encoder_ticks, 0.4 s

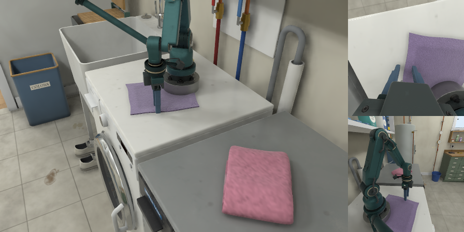R joints -5 18 132 -2 34 68, 200 -29 28, -6 -3 -100, -88 -48 7, 33. Camera 990 275 595, -77 -24 -59, -29 96 0
1994,2251,3547,2020,2434,2826,33

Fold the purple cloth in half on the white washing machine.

1984,2268,3548,2018,2417,2837,33
